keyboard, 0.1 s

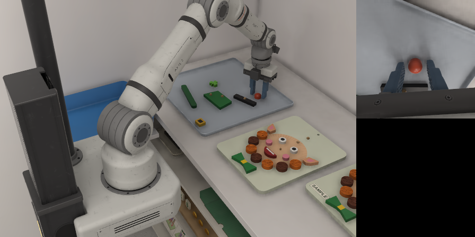R 265 944 1468, 0 100 0, 79 0 -61, 37. Base. Camera 1808, -2 58 81, 100 3 0

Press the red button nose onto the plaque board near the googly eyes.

> x37
